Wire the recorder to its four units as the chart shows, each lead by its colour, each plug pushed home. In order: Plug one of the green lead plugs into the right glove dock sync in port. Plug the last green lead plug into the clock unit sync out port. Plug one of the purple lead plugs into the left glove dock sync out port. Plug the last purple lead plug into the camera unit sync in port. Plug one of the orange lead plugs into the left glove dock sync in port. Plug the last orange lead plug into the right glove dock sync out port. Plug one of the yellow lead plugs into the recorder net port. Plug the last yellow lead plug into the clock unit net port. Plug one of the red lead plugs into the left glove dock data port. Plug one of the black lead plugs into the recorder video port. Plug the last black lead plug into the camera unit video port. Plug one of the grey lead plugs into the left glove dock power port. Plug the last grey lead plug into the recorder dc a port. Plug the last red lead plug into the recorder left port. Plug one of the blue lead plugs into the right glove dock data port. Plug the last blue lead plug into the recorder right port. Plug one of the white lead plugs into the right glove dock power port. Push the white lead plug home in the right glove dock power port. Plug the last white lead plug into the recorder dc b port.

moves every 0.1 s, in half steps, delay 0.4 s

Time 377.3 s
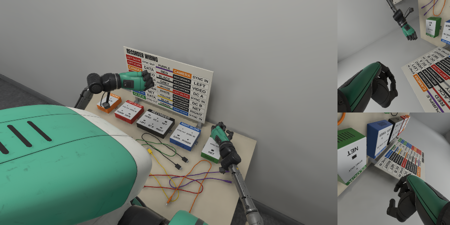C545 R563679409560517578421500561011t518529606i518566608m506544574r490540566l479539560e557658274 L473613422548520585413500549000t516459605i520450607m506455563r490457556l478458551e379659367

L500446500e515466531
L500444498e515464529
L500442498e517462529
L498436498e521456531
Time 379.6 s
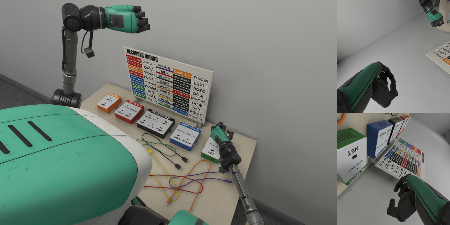C545 R563679409560517578421500561011t518529606i518566608m506544574r490540566l479539560e557658274 L473560422548521585413500549000t516459605i519450607m506455563r490457556l478458551e396621390

Lm500500502r500500502l500500502
Lm500500504r500500501
Lm500500503r500500501
hold
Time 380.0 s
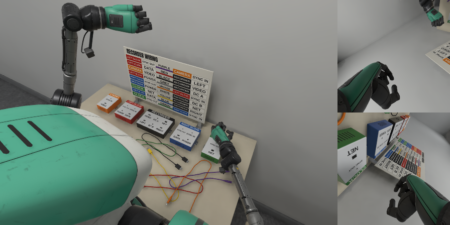C545 R563679409560517578421500561011t518529606i518566608m506544574r490540566l479539560e557658274 L473560422548521585413500549007t517469606i518436607m506457571r490460564l479461558e396621390

L498498496
L491482484498498500500
L483460469496492502500
L480430461490480506500
L480410457482468509500
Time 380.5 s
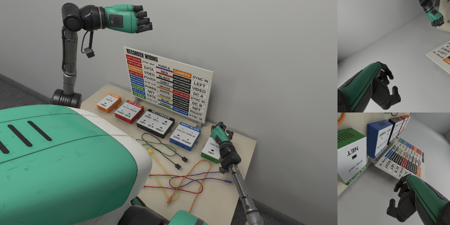C545 R563680409560517578421500561011t518529606i518566608m506544574r490540566l479539560e557658274 L473560422548521585413500549011t518471606i517434608m506457574r490460566l479461560e396621390

L480408457470464511500
L480424455459470512500
L480442457451476514500e520376465
L478454459447482514500e506386456
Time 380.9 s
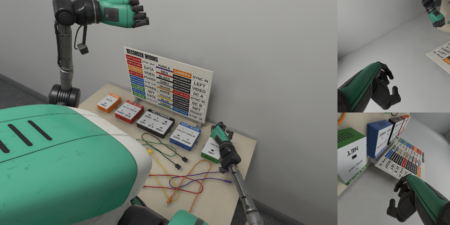C545 R563679409560517578421500561011t518529606i518566608m506544574r490540566l479539560e557658274 L470550417540526588409500541011t518471606i517434608m506457574r490460566l479461560e399606391

L474460461446484510500e500400452
L476464461444488508500e504412450
L480466461444488508500e502418444
L482470463450488506500e498426444
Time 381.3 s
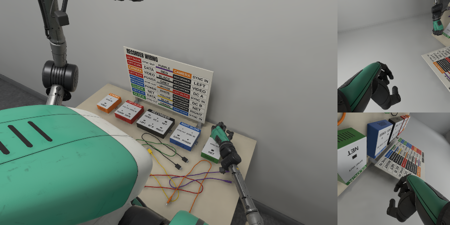C545 R564680409560517578421499561011t518529606i518566608m506544574r490540566l479539560e557658274 L465537408518555582402500521011t518471606i517434608m506457574r490460566l479461560e404581385

L487480477468492503500e496454460
Le497482484
L498500500498500500500
L500500502
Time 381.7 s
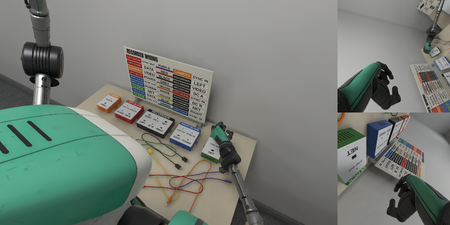C545 R563679409560517578421500561011t518529606i518566608m506544574r490540566l479539560e557658274 L460531401508581559401500513011t518471606i517434608m506457574r490460566l479461560e404567377

hold
hold
hold
hold
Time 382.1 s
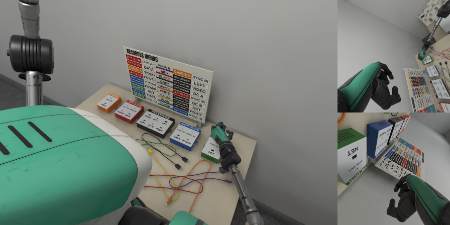C545 R563679409560517578421500561011t518529606i518566608m506544574r490540566l479539560e557658274 L458529397505588547400500510011t518471606i517434608m506457574r490460566l479461560e404562372

L500500500
hold
L500500498
hold
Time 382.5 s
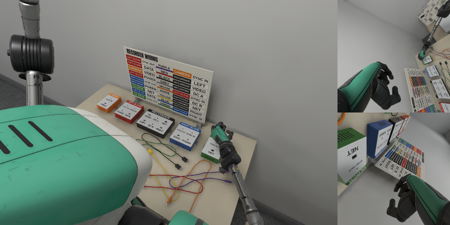C545 R563679409560517578421500561011t518529606i518566608m506544574r490540566l479539560e557658274 L458529397505588547400500510011t518471606i517434608m506457574r490460566l479461560e404562372

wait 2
L513544487494502500500e467526521
L527590471488504501500e436546533
L536618466482506503500e432560537
L538618462480506501500e452560534
L538618460480508501500e467564533
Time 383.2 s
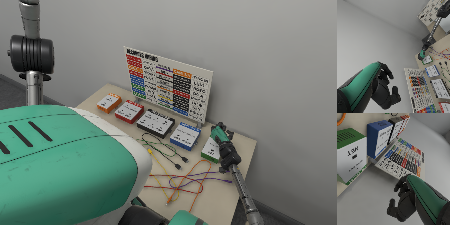C545 R563679409560517578421500561011t518529606i518566608m506544574r490540566l479539560e557658274 L458529397505588547400500510011t518471606i517434608m506457574r490460566l479461560e404562372

L540618460480508501500e473564529
L540616462480508503500e477560525
L538616462480506503500e481556521
L538618462482506503500e487560521
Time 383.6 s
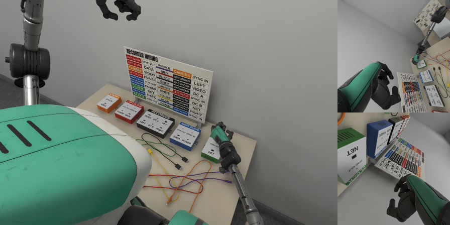C545 R563679409560517578421500561011t518529606i518566608m506544574r490540566l479539560e557658274 L465550390505592538401500513011t518471606i517434608m506457574r490460566l479461560e392572379

L538618462482506503500e491560520
L538616462482508501500
L538616462482506503500
L538618462482506503500
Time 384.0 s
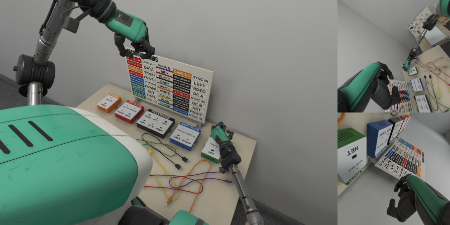C545 R563679409560517578421500561011t518529606i518566608m506544574r490540566l479539560e557658274 L472574382504597525402499518011t518471606i517434608m506457574r490460566l479461560e388584384

L540618462482506503500
L538616462482508503500
L538616462482508503500e512546509
L538616462482506503500e516542507
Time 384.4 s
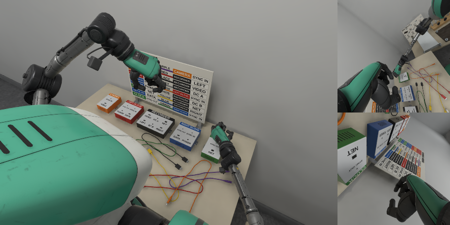C545 R563680409560517578421500561011t518529606i518566608m506544574r490540566l479539560e557658274 L481601372502599512403499523011t518471606i517434608m506457574r490460566l479461560e387598388

L538618460482506503500
L538616462484506503500
L538618462484506505500
L540616462484506505500
